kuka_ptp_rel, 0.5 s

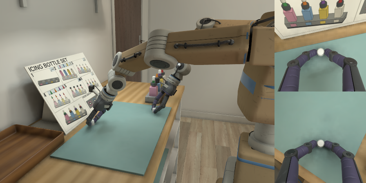R joints 98 15 -123 99 -32 -21 -142, 475 -60 25, 42 35 -84, 64 -77 0, 16, tips 0 -16 146, 0 16 146. L joints 90 2 -124 41 -42 -1 -131, 657 184 25, 54 0 -84, 0 -100 0, 15, tips 0 17 146, 0 -14 146. Torso joints 465. Base. Camera 108 843 425, 43 -85 -30, -89 -45 0

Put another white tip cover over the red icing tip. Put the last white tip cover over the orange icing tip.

R: PTP_REL {A1 5.28, A2 -0.40, A3 1.51, A4 0.70, A5 -4.11, A6 3.93, A7 4.57}
R: GRIP(1.1)
L: PTP_REL {A1 5.02, A2 2.43, A3 1.98, A4 7.71, A5 -3.61, A6 -1.80, A7 2.09}
L: GRIP(0.6)
L: SET_thumb({thumb_x 0.0, thumb_y -0.9, thumb_z -0.6})
